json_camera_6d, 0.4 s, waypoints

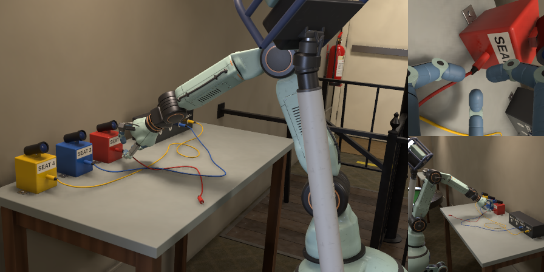R -250 39 1501, -63 49 61, 14 -70 70, 28, tips 0 -22 132, 19 11 132, -19 11 132. Base. Camera 1336, 5 -96 -27
{"arm": {"position": [-0.250, 0.039, 1.501], "rotation": [-0.764, -0.525, -0.374, 0.137, -0.699, 0.702], "gripper": 0.028, "thumb": [0.000, -0.022, 0.132], "index": [0.019, 0.011, 0.132], "middle": [-0.019, 0.011, 0.132]}, "base": [0.000, 0.000, 0.000]}

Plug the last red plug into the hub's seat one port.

{"arm": {"position": [-0.224, 0.019, 1.473], "rotation": [-0.842, -0.349, -0.410, 0.009, -0.770, 0.638], "gripper": 0.028, "thumb": [0.000, -0.022, 0.132], "index": [0.019, 0.011, 0.133], "middle": [-0.020, 0.011, 0.132]}, "base": [0.000, 0.000, 0.000]}
